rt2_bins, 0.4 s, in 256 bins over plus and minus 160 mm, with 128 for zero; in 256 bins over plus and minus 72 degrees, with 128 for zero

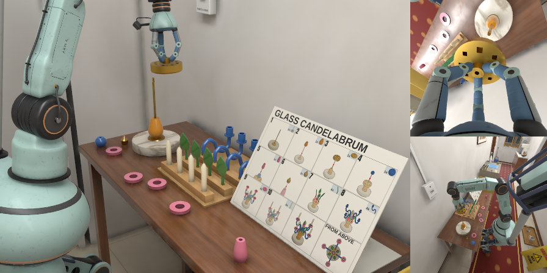R 431 32 337, -9 -19 -98, 99 12 -11, 19, tips 0 -19 146, 14 8 145, -16 8 146. Base. Camera -538 -1146 669, 65 66 -38, 71 -70 -1

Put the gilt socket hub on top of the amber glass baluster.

0 125 136 126 129 128 128 247 128 128 128 128 128 128 128 128 128 128 128 128
